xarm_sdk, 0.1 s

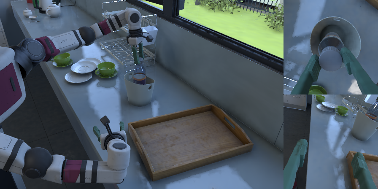R 427 129 163, -49 82 -30, 86 51 -1, 85. L 426 564 252, 14 -2 -99, -14 -99 0, 39. Camera 727 -534 794, -21 81 -55, 97 26 1
right.set_servo_cartesian([427.3, 128.8, 163.1, -178.7, -72.5, 119.5])
right.set_gripper_position(722)
left.set_servo_cartesian([425.8, 564.3, 252.3, -179.8, -8.0, -7.8])
left.set_gripper_position(328)

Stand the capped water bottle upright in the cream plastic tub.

right.set_servo_cartesian([426.9, 128.2, 162.6, -178.8, -72.5, 119.5])
left.set_servo_cartesian([425.3, 563.6, 253.5, -179.8, -8.0, -7.8])
left.set_gripper_position(249)
